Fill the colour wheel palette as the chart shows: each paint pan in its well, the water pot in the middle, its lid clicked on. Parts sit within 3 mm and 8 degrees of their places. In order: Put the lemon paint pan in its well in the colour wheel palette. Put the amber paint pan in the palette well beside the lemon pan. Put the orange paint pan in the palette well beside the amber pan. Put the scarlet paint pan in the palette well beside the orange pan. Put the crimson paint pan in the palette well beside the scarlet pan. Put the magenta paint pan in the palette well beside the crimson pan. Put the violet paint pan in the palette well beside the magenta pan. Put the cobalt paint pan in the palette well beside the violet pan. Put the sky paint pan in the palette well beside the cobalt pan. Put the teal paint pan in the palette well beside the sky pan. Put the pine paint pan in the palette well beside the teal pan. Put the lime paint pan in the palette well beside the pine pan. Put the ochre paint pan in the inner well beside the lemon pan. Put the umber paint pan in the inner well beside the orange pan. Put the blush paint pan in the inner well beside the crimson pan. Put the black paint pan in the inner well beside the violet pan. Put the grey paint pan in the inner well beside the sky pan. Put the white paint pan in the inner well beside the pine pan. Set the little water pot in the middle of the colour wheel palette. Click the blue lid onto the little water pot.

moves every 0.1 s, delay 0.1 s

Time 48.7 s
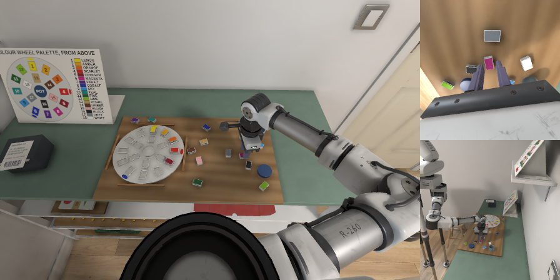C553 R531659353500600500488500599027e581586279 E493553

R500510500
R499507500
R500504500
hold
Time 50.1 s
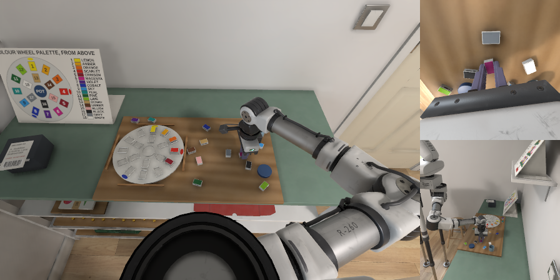C553 R531662353500600500489500599018e581588279 E493553

R491477498500504500500
R481472496500509500500
R467476492500515500500e495491514
R456485490500519500500e492496520
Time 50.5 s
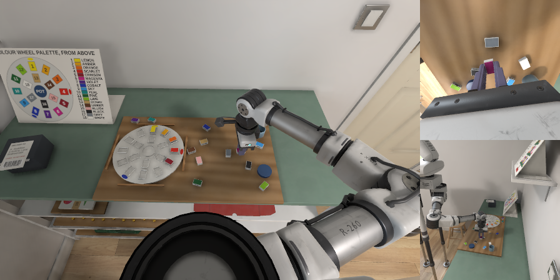C553 R525653352500600500497500600018e581585280 E493553

R449493488500521501500e489502524
R447498488499521501500e486506528
R447500488499521501500e483507531
R447500488500521500500
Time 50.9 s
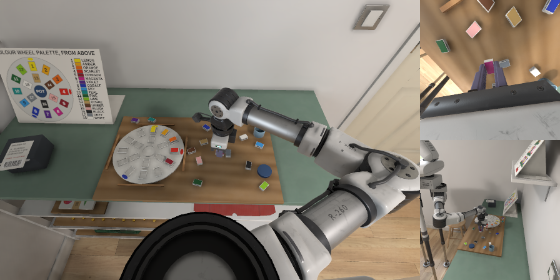C553 R505650347500600500526500597018e577584289 E493553

R447500488500521500500
R447500488500521500500
R447500488500521501500
R447500489500521501500e466510535
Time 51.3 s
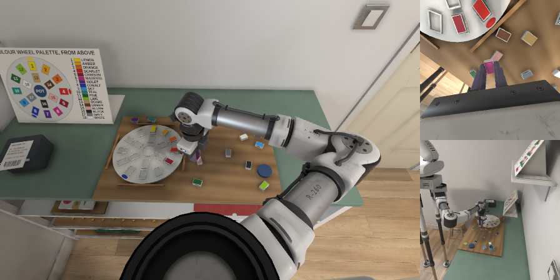C553 R484650342501600500553500585018e568588303 E493553

R447501489499521501500e465508534
R448502488499521500500
R452505489500521500500
R459508490500520500500
